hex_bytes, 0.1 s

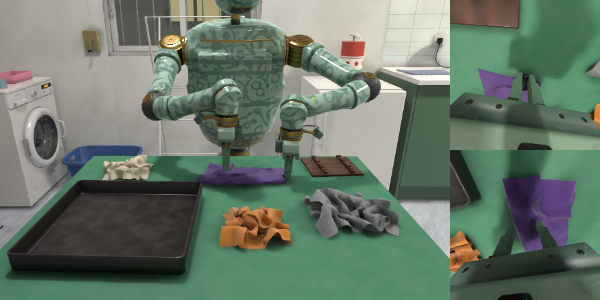R 2 413 975, -1 100 0, 3 0 100, 46. L 194 459 989, -2 100 1, -11 0 -99, 12. Base. Camera 479, 0 36 93, 100 1 0

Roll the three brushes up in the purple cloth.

83589B7E9800800800943800800800800800800F53800800800
